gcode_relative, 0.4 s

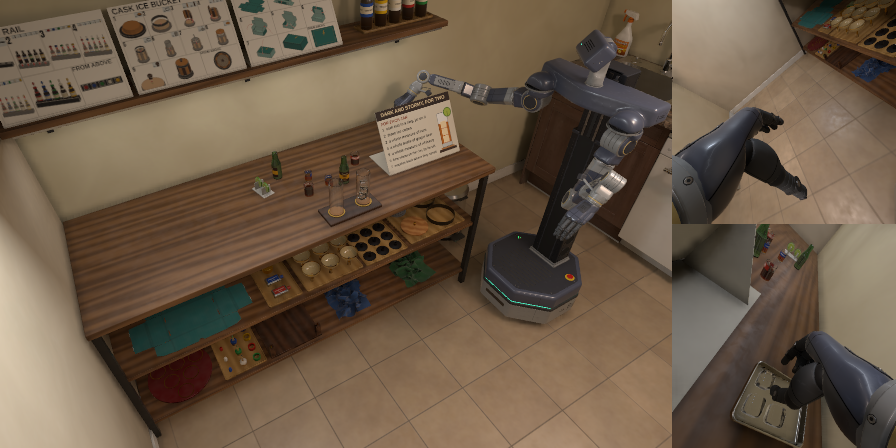R 453 -707 84, 4 0 -100, 99 -10 4, 23, tips 15 21 124, 15 73 125, 7 44 74, -10 40 66, -21 39 60. L 380 311 63, 1 -4 -100, -100 4 -1, 96, tips 15 12 123, 21 -106 124, 4 -106 125, -13 -107 122, -28 -104 102. Base. Camera 1799 1060 1328, -35 -66 -67, -87 49 -3

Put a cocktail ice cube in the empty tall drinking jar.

T1 G91 G1 X3.9 Y-1.0 Z-17.2
